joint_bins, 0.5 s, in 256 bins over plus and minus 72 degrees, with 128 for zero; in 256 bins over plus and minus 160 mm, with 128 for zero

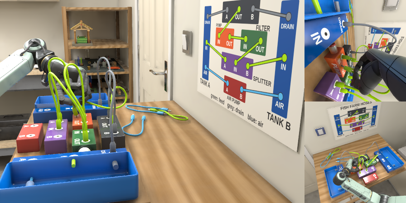R joints -43 22 95 -68 -105 3, 567 159 110, -5 -81 -59, 99 -10 6, 0, tips 21 46 128, 26 62 131, 8 53 82, -13 48 73. Torso joints 699. Base. Camera 584 -833 371, 22 94 -25, 97 -22 0

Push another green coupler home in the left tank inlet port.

121 129 125 122 132 120 0 128 128 128 128 128 128 128 129 124 128 130 125 128 128 128 128
